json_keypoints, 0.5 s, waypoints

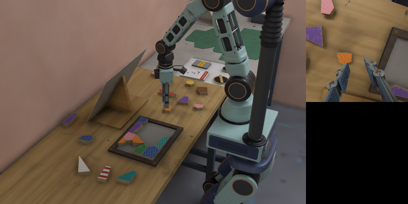R 381 -47 81, -1 0 -100, -54 84 1, 40. Base. Camera -299 1390 1086, 39 -75 -54, -89 -46 -1
{"arm": {"points": [382.5, -47.2, 200.7, 397.0, -72.4, 80.4, 364.6, -21.3, 81.0]}, "base": [0.0, 0.0, 0.000]}

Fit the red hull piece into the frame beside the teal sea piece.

{"arm": {"points": [440.8, -201.2, 192.4, 438.4, -232.0, 72.5, 441.5, -171.6, 72.2]}, "base": [0.2, 0.2, 0.000]}
